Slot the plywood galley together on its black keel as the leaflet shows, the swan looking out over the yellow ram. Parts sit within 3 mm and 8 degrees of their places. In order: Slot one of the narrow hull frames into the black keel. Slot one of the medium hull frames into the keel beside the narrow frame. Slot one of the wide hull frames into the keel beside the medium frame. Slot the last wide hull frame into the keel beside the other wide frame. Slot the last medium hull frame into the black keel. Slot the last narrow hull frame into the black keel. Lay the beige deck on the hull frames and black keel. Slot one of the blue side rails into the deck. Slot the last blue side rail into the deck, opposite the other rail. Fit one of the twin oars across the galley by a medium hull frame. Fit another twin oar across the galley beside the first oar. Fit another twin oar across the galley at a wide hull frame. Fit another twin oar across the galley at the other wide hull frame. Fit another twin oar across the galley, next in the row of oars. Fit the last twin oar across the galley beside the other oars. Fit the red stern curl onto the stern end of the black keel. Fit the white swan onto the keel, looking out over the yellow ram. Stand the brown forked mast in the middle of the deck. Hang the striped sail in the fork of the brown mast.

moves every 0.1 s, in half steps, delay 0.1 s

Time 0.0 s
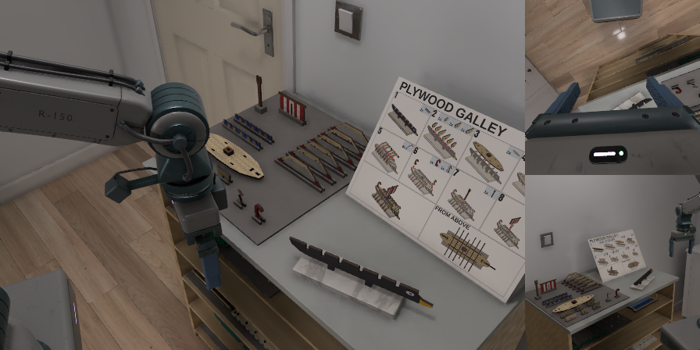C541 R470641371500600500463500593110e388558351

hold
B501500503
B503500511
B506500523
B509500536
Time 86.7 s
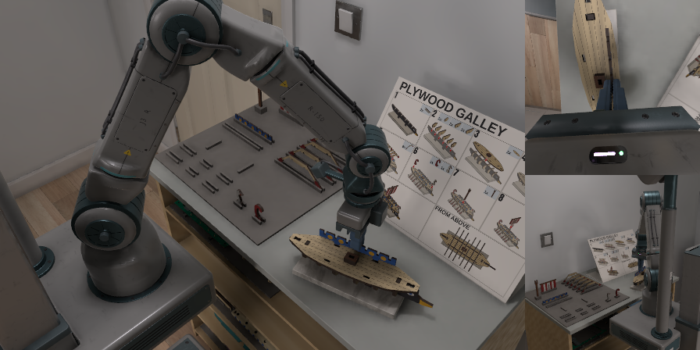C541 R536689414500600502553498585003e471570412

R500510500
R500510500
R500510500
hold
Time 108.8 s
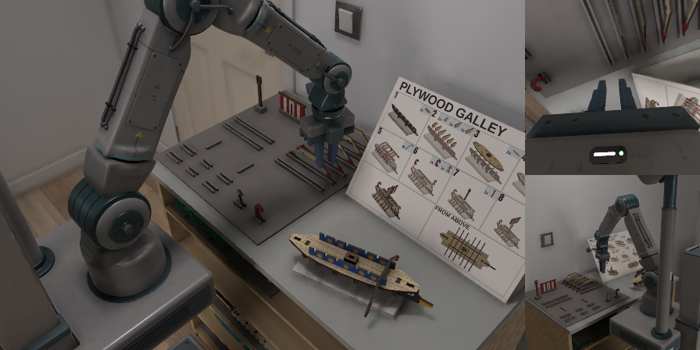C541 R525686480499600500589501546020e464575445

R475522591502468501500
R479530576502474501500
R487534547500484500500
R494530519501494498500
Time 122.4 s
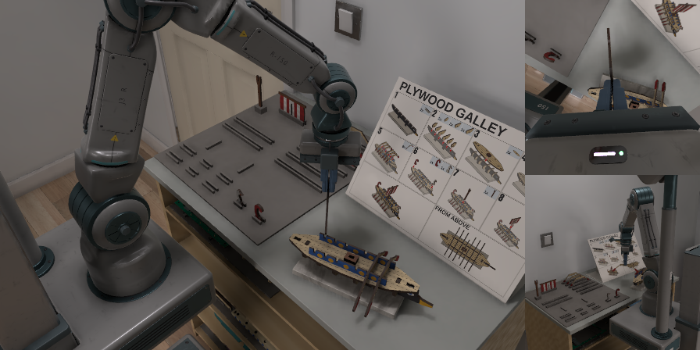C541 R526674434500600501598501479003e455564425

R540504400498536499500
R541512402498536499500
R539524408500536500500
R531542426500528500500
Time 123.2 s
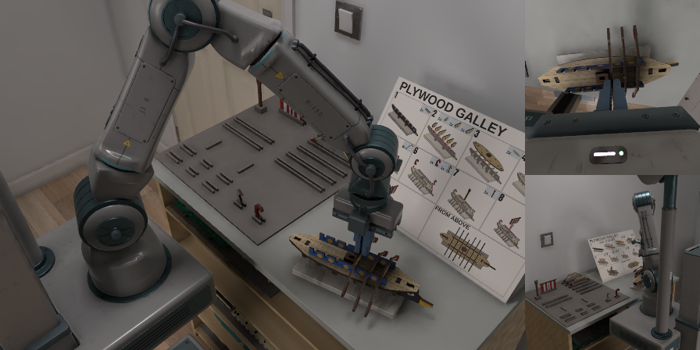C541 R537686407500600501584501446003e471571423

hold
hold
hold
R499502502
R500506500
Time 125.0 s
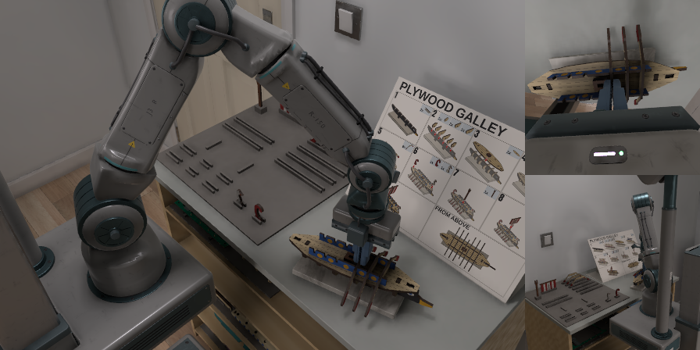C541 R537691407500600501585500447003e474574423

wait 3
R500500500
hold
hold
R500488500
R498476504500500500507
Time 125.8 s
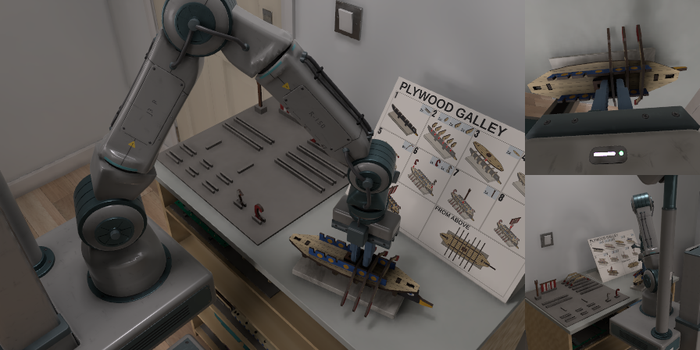C541 R537691407500600501585501447013e474573423

R496468524500496500500
R492468551500488500500
R486476579500476500500
R483488597500466500500
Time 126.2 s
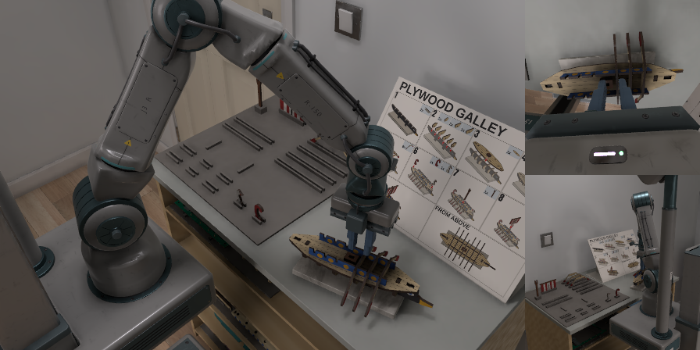C541 R536685414500600501587500452020e468570425

R481498607500462500500
R482500610500460500500
R485502609500460500500
R487502607500460500500
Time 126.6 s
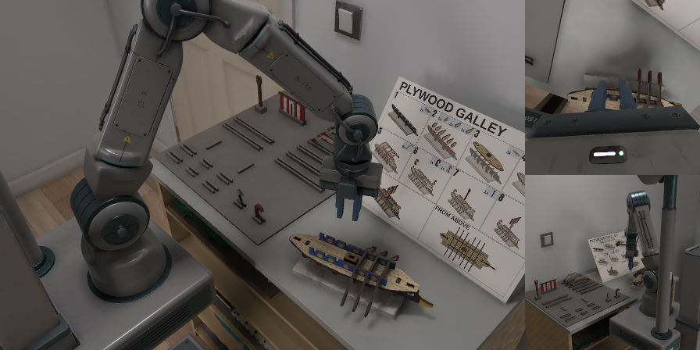C541 R532684436500600500597500477020e464570431

R489504608502460501500
R491504609502460501500
R496504609500462500500
R499504610500462500500
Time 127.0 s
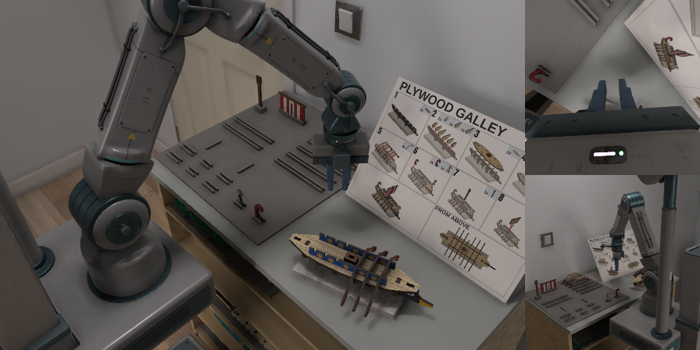C541 R530685458500600501600500506020e464572439

R502504609500460500500
R506502609500460500500
R509504608500460500500
R511504609502460501500
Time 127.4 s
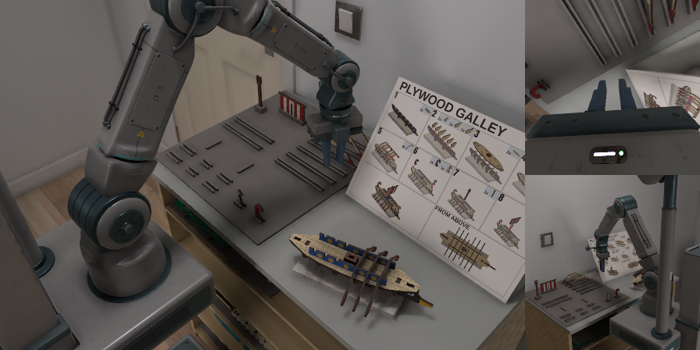C541 R531686481499600500594501533020e468578448

R512508607502460501500
R512512605500462500500e530544543
R512522596501468498500
R512530581501476498500
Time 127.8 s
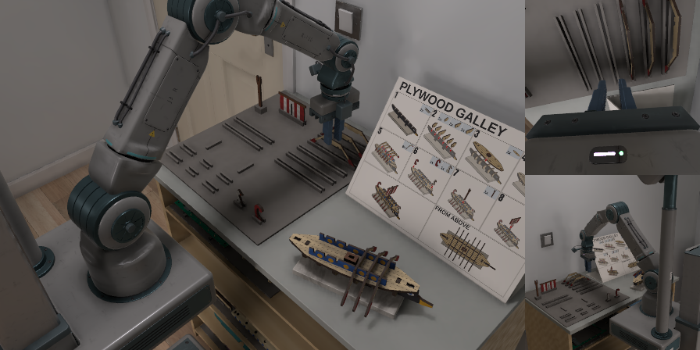C541 R533688503499600500581501558020e473587457

R505534550500486500500
R502532520500494500500
R503518503
hold
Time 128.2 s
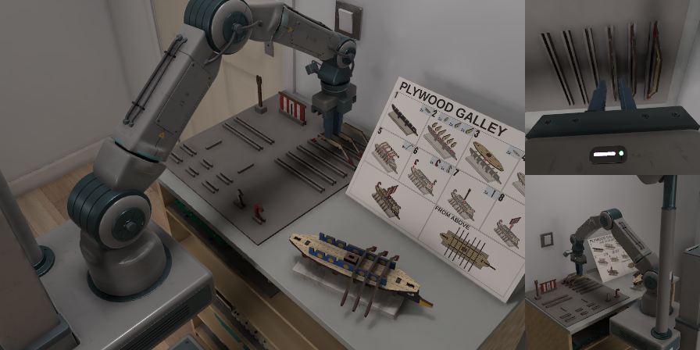C541 R534694511499600499576501565020e476593462

R500500500
hold
hold
hold
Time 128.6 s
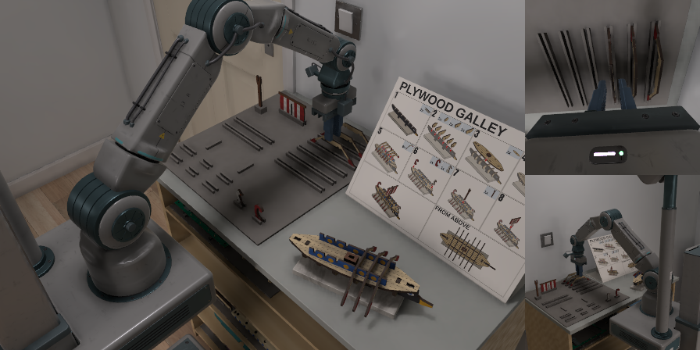C541 R534695511499600500576501565020e476593462

R500512500
R500522500
R500520500
hold
hold
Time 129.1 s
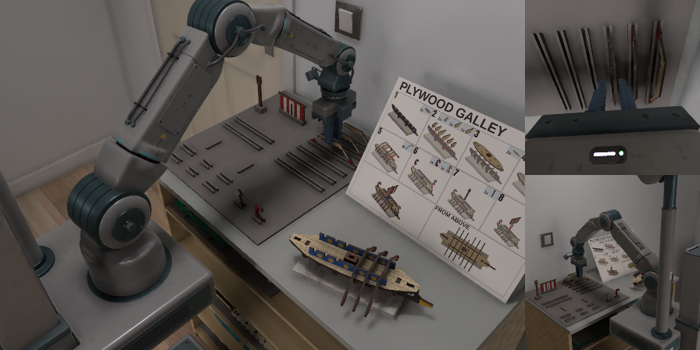C541 R534698512499600500576501565020e477594462

R500500500500500500480
R500500500
hold
hold
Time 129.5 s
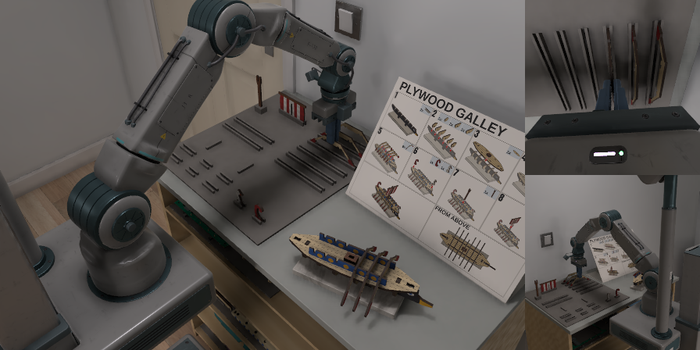C541 R534698512499600500576501565003e477594462

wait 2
R500488500
R500478500
R500470500
R499468497
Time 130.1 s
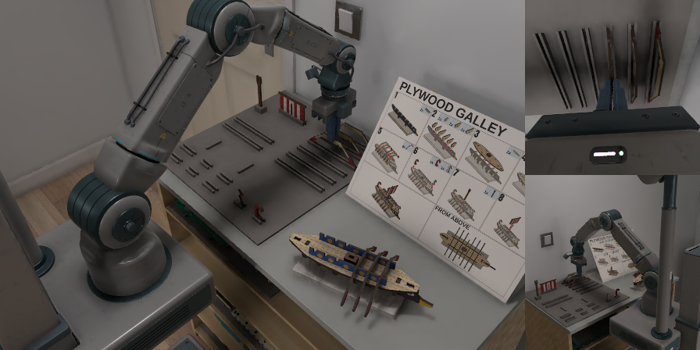C541 R534695511499600500576501565003e476593462

R489462485500504500500
R473460465500508500500
R456462445500520500500
R442468426500530500500
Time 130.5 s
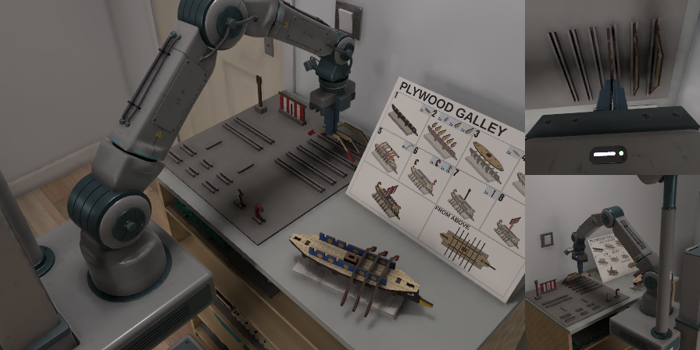C541 R531687507500600500579500562003e470584456

R438474415500536500500
R441478408500536500500
R453480404499536502500
R466480399499536502500
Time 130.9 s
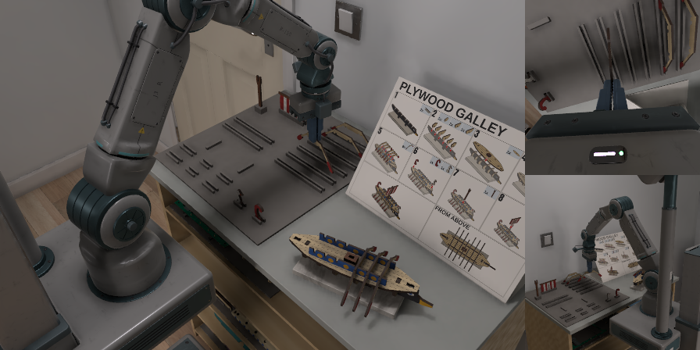C541 R519682489500600501591500541003e459572445

R483480395499536502500
R494480391500538500500
R504480393500538500500
R511480392497536501500
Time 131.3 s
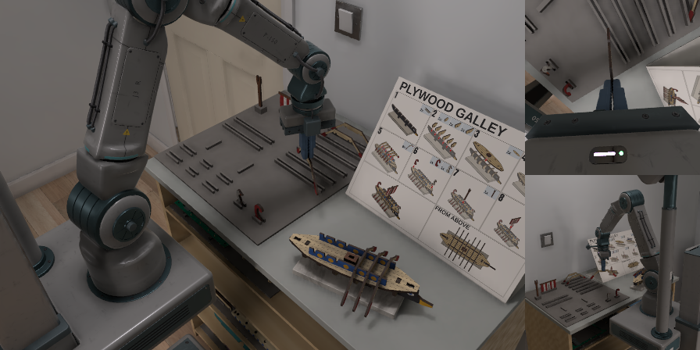C541 R516678468500600501599500515003e452566434

R519480393497536501500
R523480395498536499500
R524478395500536500500
R526480396500536500500
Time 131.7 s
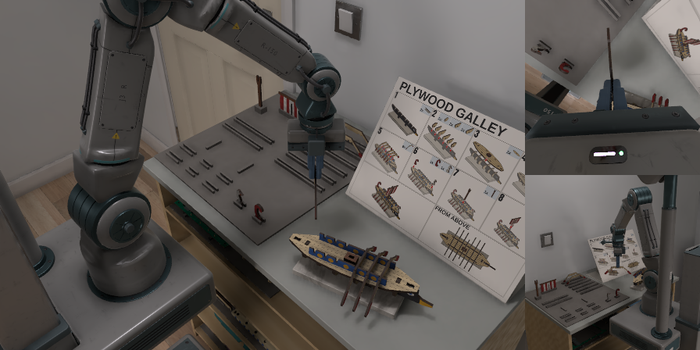C541 R520674446500600500599500489003e450563426

R529484395500538500500
R529492395498536499500
R527512399498536499500
R525536409498536499500
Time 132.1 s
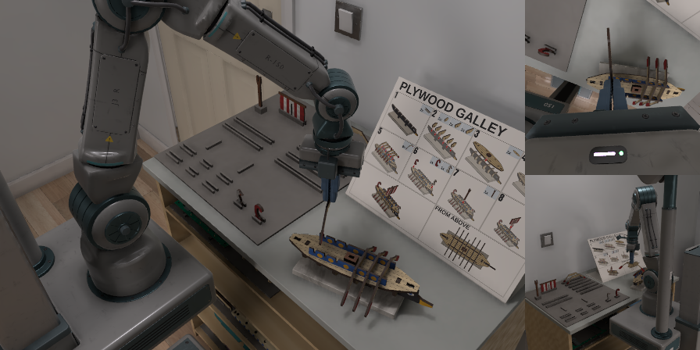C541 R525671424500600500593500464003e453563422

R519556434500528500500
R511566463500520500500
R504556486
R502540496498504499500
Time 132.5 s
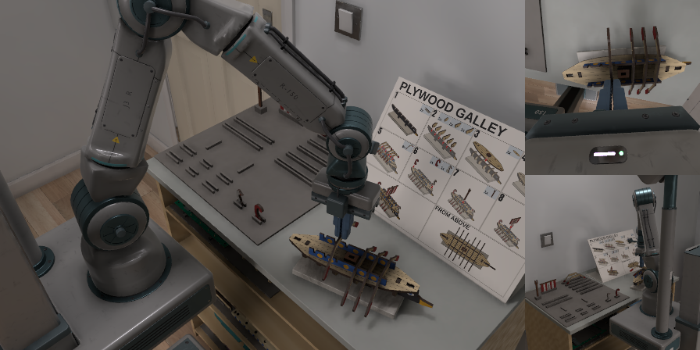C541 R529683412500600500585500447003e463568424

R501518498
R500506500
hold
hold
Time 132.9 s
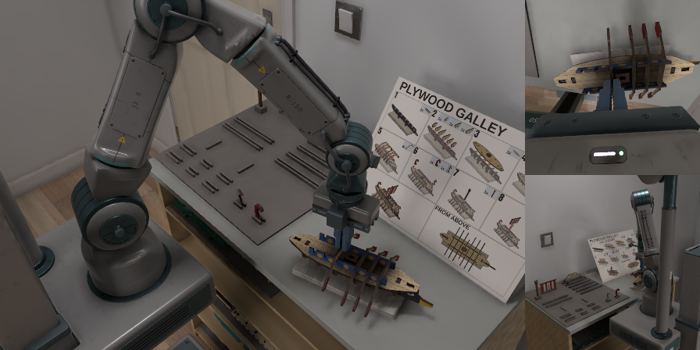C541 R529687412500600500584500446003e465568425

hold
R500504500
R500508500502500501500
R500512500
R500512500
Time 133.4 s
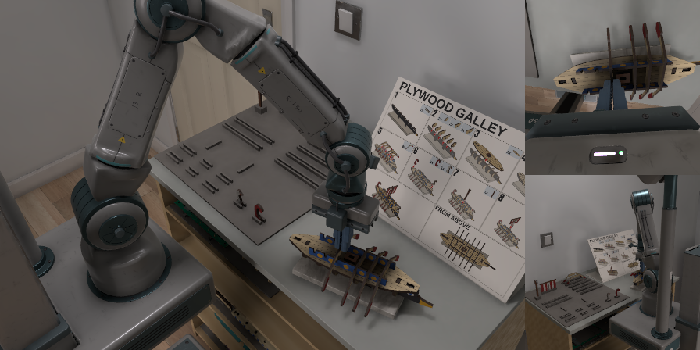C541 R529688412500600500584500446003e466569425

R500512500
R499512502
R499512502
R500512500
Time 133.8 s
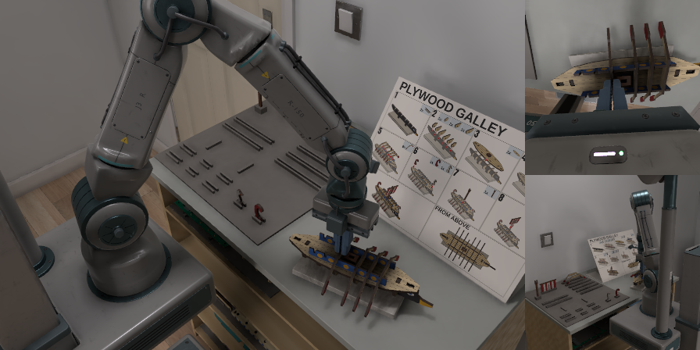C541 R529690412500600500584500446003e467570425

R500508500
hold
hold
hold
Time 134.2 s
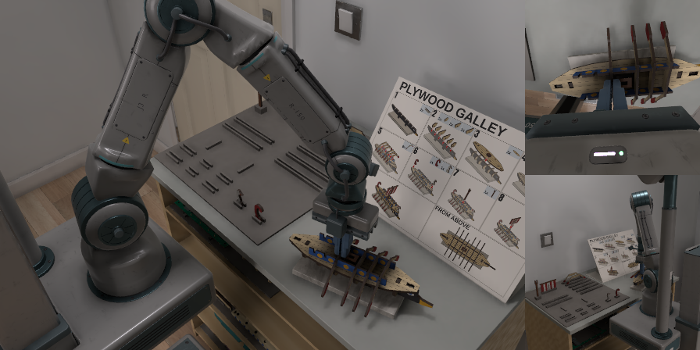C541 R529691412500600500584500446003e468570425

R500502500500500500510
hold
hold
hold
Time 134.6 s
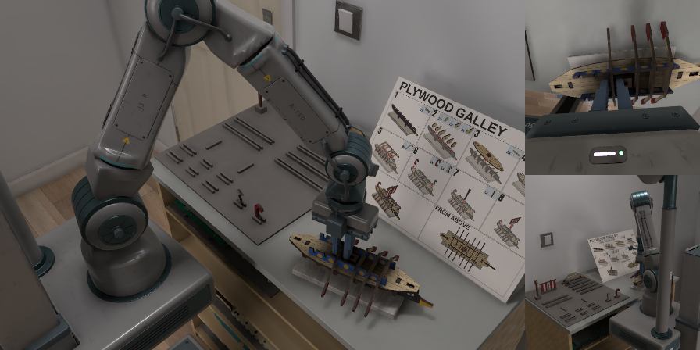C541 R529692412500600500584500446013e468570425

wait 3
R500488500
R500476504500498500507
R496468524500494500500e474488495
R494468552500488500500e467486501
R487476581500478500500
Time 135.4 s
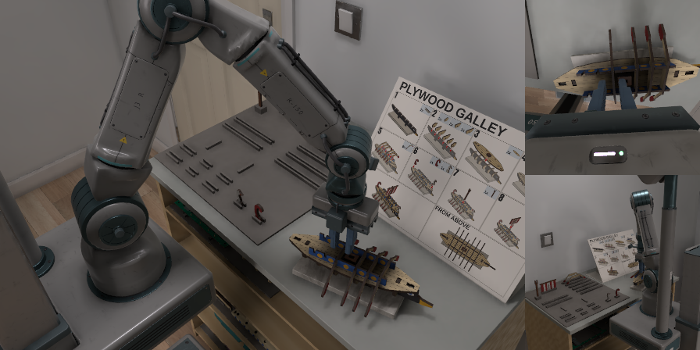C541 R528687415500600500586500449020e463568425

R485486602500466500500
R483496612500460500500
R485500613500460500500
R488502612500462500500
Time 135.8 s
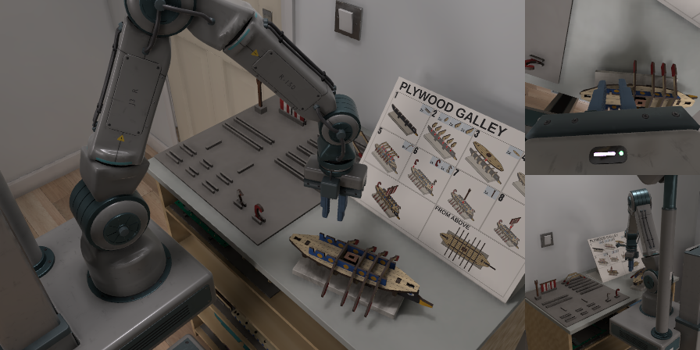C541 R525684436500600500595500470020e459567430

R491504614500460500500
R498504614502460501500
R502504614502460501500
R512504611500460500500
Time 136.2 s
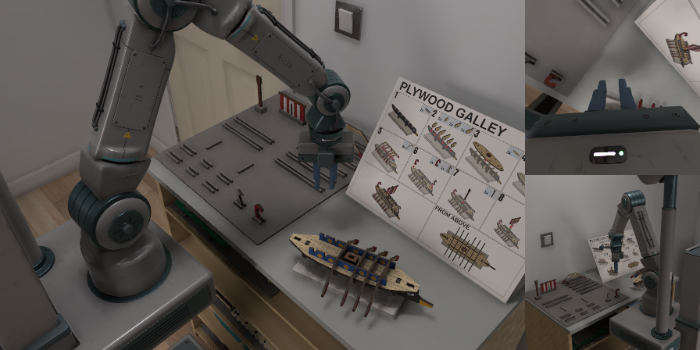C541 R524685460500600500600500498020e460570438

R518504612500460500500
R525504610500460500500
R530504608500460500500
R538502607500460500500
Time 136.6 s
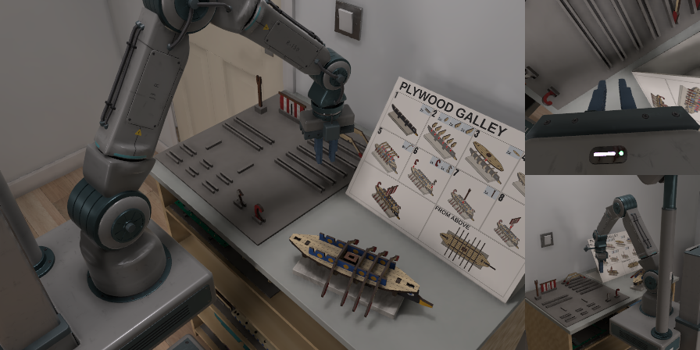C541 R528686482499600500596501527020e466578449

R542504607502462501500
R543506605502462501500
R542512600501462498500
R539522592501466498500
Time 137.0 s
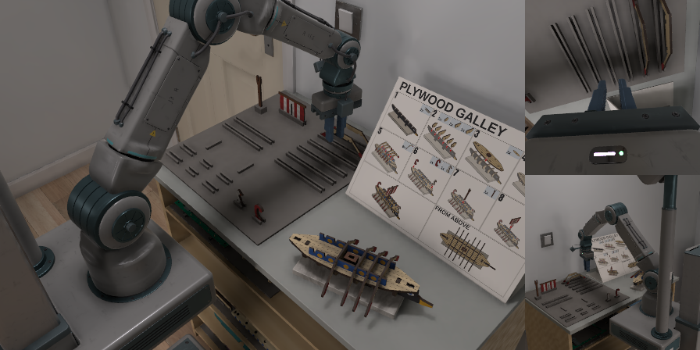C541 R536687504499600500585501552020e474590459

R533532577503474499500
R521534548502486501500
R509530519
R502518505
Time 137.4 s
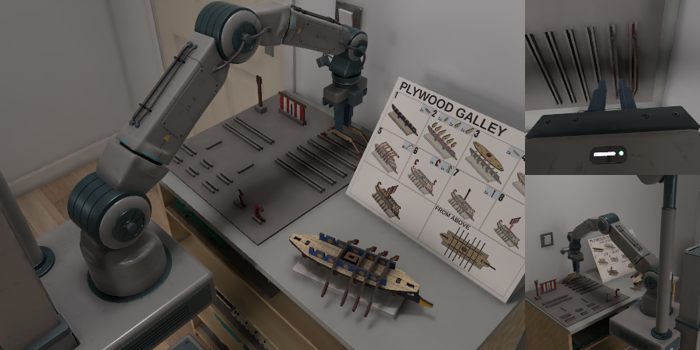C541 R542693518499600500576501565020e480601466

R500508500501500498500
hold
hold
R500508500
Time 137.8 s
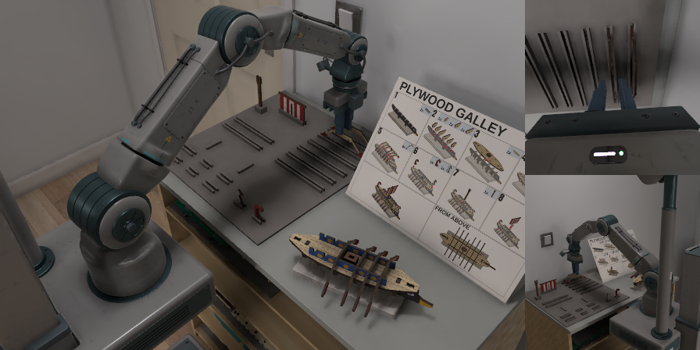C541 R542695518500600500576500565020e480601466

R500518500
R500524500
R500522500
hold
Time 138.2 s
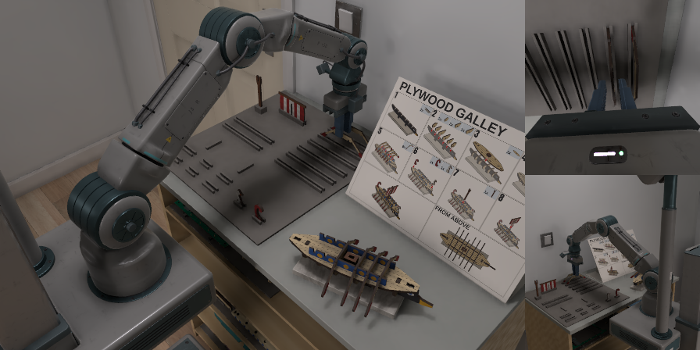C541 R542698518500600500576500565020e481603467

R498504499
hold
R500500500500500500480
hold
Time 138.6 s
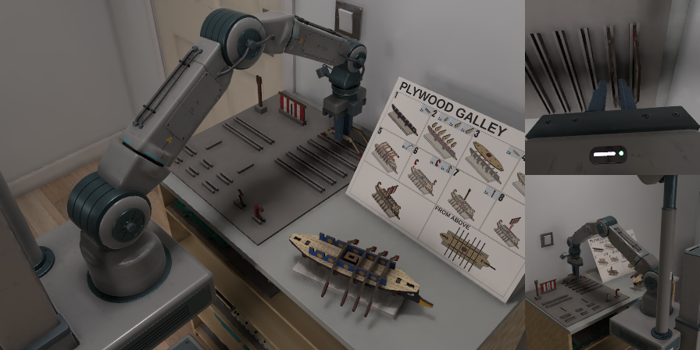C541 R542699518500600500576500565019e481603467

hold
hold
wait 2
R501490498
R501478498
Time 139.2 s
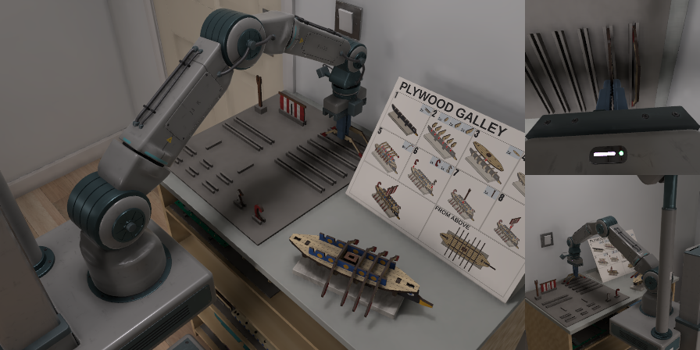C541 R542699518499600500576500565003e481603467

R500470500
R496468498
R485464485500502500500
R469458465500508500500e474446469
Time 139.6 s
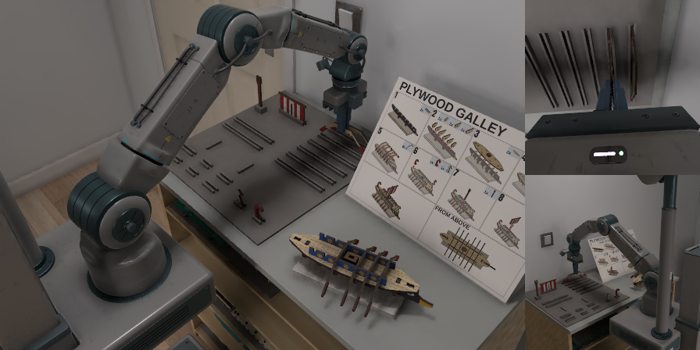C541 R541692517500600500576500565003e479599465

R450460444500520500500e459428459
R434468429500530500500
R427474420499536502500
R431478412499536502500
